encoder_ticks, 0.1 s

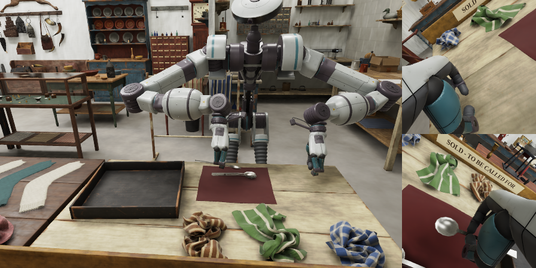R joints 84 52 -77 131 31 -86 80, 604 -138 886, 0 0 -100, 100 -8 0, 0, tips 24 46 133, 27 68 135, 9 55 81. L joints 54 68 -56 137 24 -73 69, 529 243 835, 0 1 -100, -100 0 0, 13, tips 24 -35 134, 26 -82 135, 8 -54 93. Torso joints 458. Base. Camera 1575 -107 1402, -93 -11 -36, -11 99 -2
3002,2644,1172,3533,2403,1068,2963,0,24,46,133,27,68,135,9,55,81,2665,2816,1414,3607,2324,1215,2830,13,24,-35,134,26,-82,135,8,-54,93,458,0,0,2048

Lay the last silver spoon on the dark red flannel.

2985,2615,1155,3568,2372,1018,3005,0,25,48,132,28,67,134,9,55,81,2664,2816,1413,3607,2323,1215,2830,13,24,-35,134,26,-81,135,8,-54,92,459,0,0,2048
